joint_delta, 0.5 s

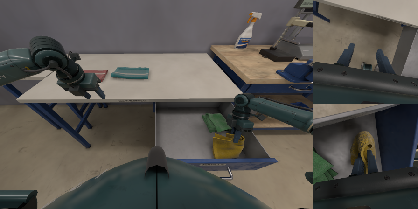R joints 61 63 -82 85 90 -98 -68, 357 -400 743, -49 1 -87, -87 -1 49, 9. L joints 93 65 -82 121 -100 88 57, 446 262 960, 33 0 -94, 0 -100 0, 54. Torso joints 324. Base. Head 0 46. Camera 110 0 1254, 70 0 -72, 0 -100 0

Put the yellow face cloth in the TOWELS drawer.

R497417490339490489420496 L500501495500497495501500 T503 B500500500 E500500
